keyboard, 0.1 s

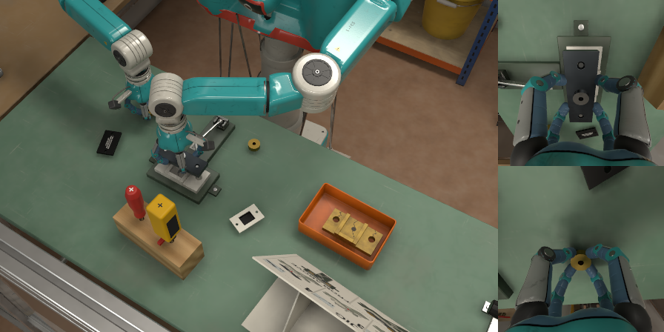R -273 1112 885, -1 100 0, -13 0 99, 24, tips 0 -19 122, 19 0 122, 0 18 122, -19 0 122. L -171 1054 703, 1 100 0, 24 0 -97, 54, tips 0 33 122, 34 0 123, 0 -34 123, -33 0 123. Base. Camera 1130, -1 84 54, 100 2 0

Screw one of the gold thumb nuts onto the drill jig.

R> x15 L> f2 x15
